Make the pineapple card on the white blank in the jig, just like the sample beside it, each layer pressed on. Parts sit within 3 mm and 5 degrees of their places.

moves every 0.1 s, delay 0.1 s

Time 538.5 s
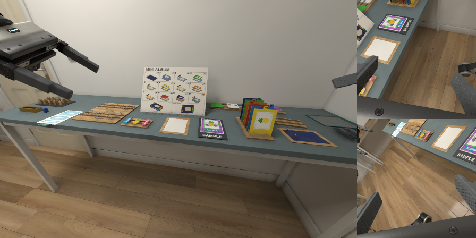C527 R572507303421545541560544567110e628547251 L447514322576561522503531405110e383531265

hold
R500498500 L500498500
R500492500e500492500 L500493500e500492500
R500485500e500485500 L500485500e500485500
R500480500e500480500 L500479500e500480501
R500475500e501475499 L500475500e501477502
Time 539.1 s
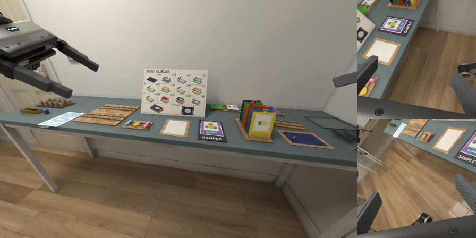C527 R572507303421545541560544567110e628546251 L447513323576561522503531405110e383531265

R500473500e501473499 L500474500e501476501
R500479500e500479500 L500479500e500479500
R500481500e500481500 L500481500e500480500
R500481500e500481500 L500480500e500481500
R500481500e500481500 L500481500e500481500
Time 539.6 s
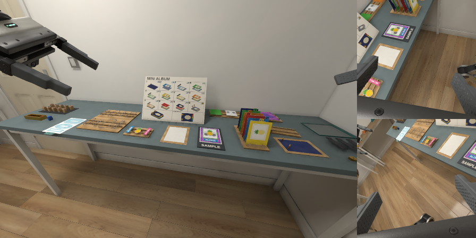C527 R572505303421545541559544567110e628546250 L447512322576561522503531405110e383531265

R500482500e500482500 L500483500e499482499
R500481500e500481500 L500481500e499481499
R500480500e500480501 L500479500e500479500
R500482500e500483501 L500482500e500482500
R500488500e499489501 L500488500e498486498
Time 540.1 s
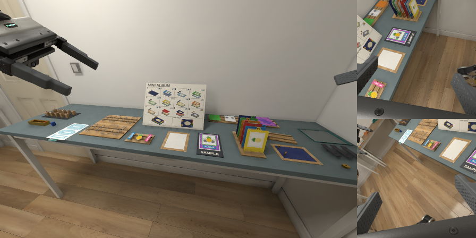C527 R572505303421545541559544567110e628546250 L447512322576561522503531405110e383531265

R500495500e499496501 Le498492498
hold
hold
hold
R500499500
hold
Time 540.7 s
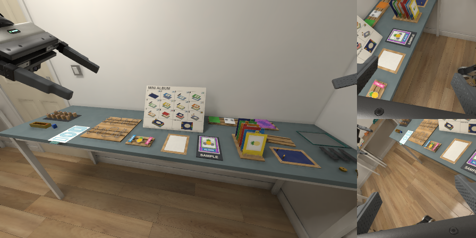C527 R572507303421545541560544567110e628547251 L447514322576561522503531405110e383532265

B500500493
B500500482
B500500469
L501500500 B500500458
R501500499 L501500501 B500500448
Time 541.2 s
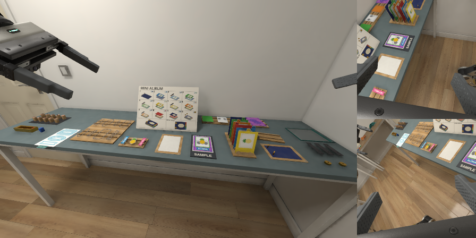C527 R572507303421545541560544567110e628547251 L447514322576561522503531405110e383532265

B500500439
L501500500 B500500432
B500500428
B500500426
B500500426
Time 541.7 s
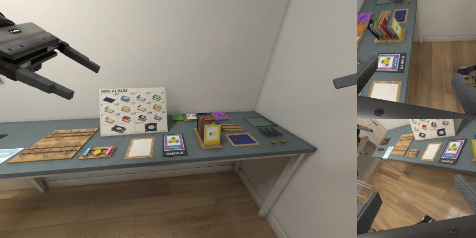C527 R572507303421545541559544567110e628547251 L447514323576561522503531405110e383531265

B500500429
L500499500 B500500433
B500500440
B500500448
B500500458
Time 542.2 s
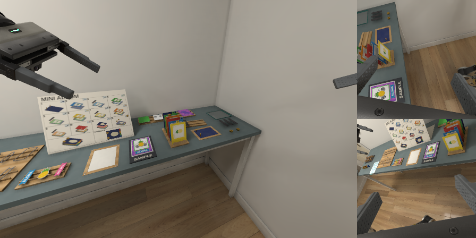C527 R572507303421545541559544567110e627547253 L447514323576561522503531405110e382531263

B500500470
L499500500 B500500483
R499500501 L498500499 B501500494
B508500500
B519500501
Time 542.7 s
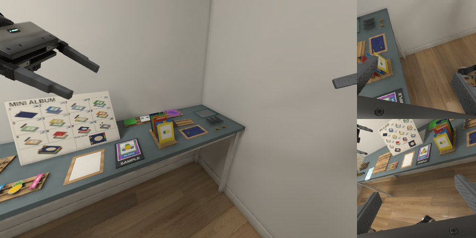C527 R572507303421545541559544567110e628547251 L447513322576561523503531405110e383532265

B531500500
B542500500
B550500500
B557500500
B561500500
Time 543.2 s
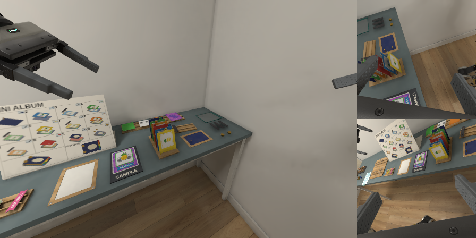C527 R572507303421545541560544567110e628547251 L447514322576561522503531405110e383531265

B563500500
B563500500
B561500500
B557500500
B551500500
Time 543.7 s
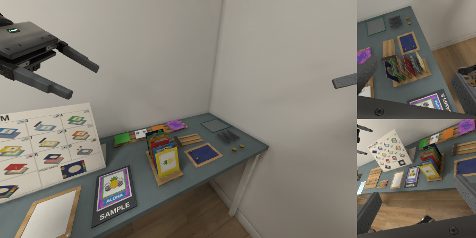C527 R572507303421545541560544567110e628547250 L447514322576561522503531405110e383531264

B542500500
B532500500
R500499498 B520500500
B509500500
B501500504
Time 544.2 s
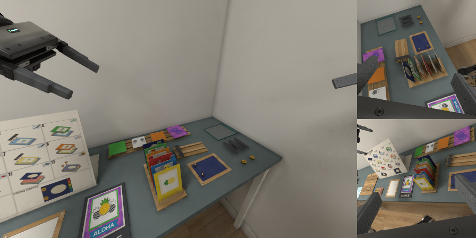C527 R572507303421545541559544567110e628547250 L447514322576561522503531405110e383531264

B499500513
B500500525
R499500501 B500500537
R499500501 B500500547
R499500500 L499500499 B501500555
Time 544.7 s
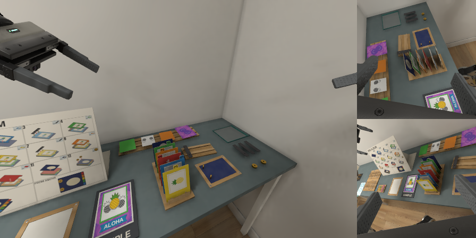C527 R571507303421545541559544567110e628547248 L447514322576561522503531405110e384531267

B501500562
B500500568
L499500499 B500500572
B500500575
B500500577
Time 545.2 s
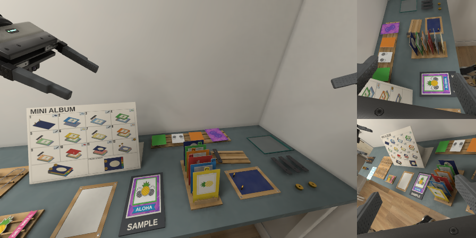C527 R571507303421545541559544567110e629547247 L446514322576561522503531405110e384532268

B500500576
B500500573
R500500500 B500500569
B500500563
B500500556
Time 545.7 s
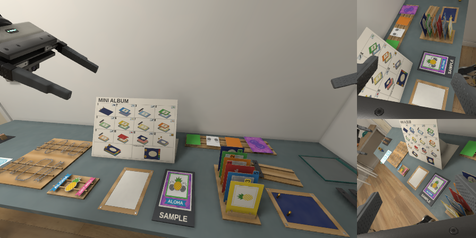C527 R571507303421545541559544567110e629547247 L446514322576561522503531405110e384532267

B500500547
L501500500 B500500537
B500500527
R501500499 L501500501 B500500516
L501500501
